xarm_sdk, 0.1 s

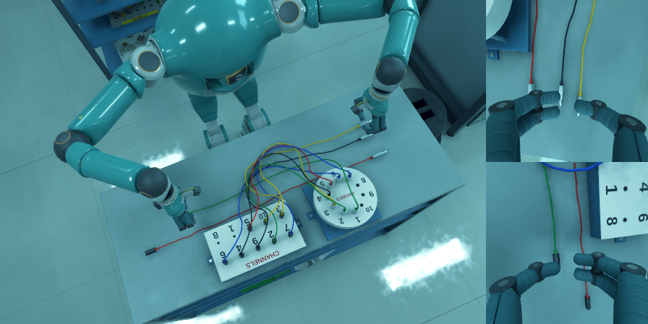R 533 -283 77, 12 11 -99, 99 -6 12, 17, tips 0 -18 130, 12 17 130, -12 16 130. L 481 323 77, 9 -10 -99, -100 -4 -8, 18, tips 0 18 129, 12 -17 131, -12 -17 130. Base. Camera 863 -158 1121, -37 8 -93, 37 93 -7
right.set_servo_cartesian([532.5, -283.4, 76.8, 173.3, -6.4, 87.5])
right.set_gripper_position(114)
right.move_thumb(0.0, -17.5, 129.5)
right.move_index(11.5, 16.7, 130.4)
right.move_middle(-11.5, 16.3, 130.5)
left.set_servo_cartesian([480.9, 322.6, 77.2, -175.1, -6.1, -88.4])
left.set_gripper_position(120)
left.move_thumb(0.0, 18.2, 129.5)
left.move_index(11.5, -16.6, 130.9)
left.move_middle(-11.5, -16.9, 130.5)
base.move(0.0, 0.0, 0.0)

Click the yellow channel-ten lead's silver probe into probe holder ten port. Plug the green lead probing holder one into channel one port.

right.set_servo_cartesian([518.6, -285.9, 51.7, 175.1, 1.2, 88.6])
right.set_gripper_position(113)
right.move_thumb(0.0, -17.4, 129.6)
right.move_middle(-11.5, 16.8, 130.5)
left.set_servo_cartesian([461.7, 333.9, 50.9, -175.7, 0.8, -88.6])
left.set_gripper_position(119)
left.move_thumb(0.0, 18.1, 129.8)
left.move_index(11.5, -16.5, 131.0)
left.move_middle(-11.5, -16.8, 130.4)
base.move(-0.2, 0.1, 0.0)
